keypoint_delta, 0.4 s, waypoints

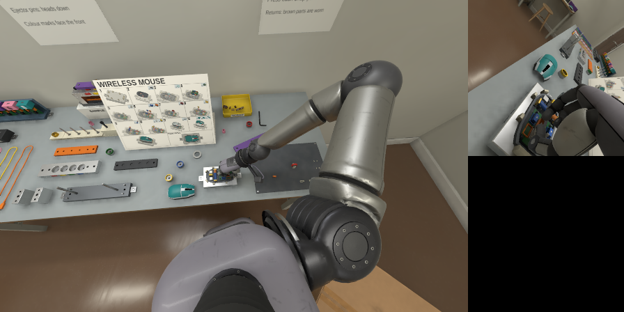R -25 630 226, -5 100 -5, -100 -5 -6, 2, tips 15 28 91, 15 49 92, 5 36 58, -8 35 51. Base. Head -20 64. Camera 682, 0 90 44, 100 0 0

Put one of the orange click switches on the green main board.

R499505502497500497506501497t500504498i500498499m500500500r500500500 B500500500
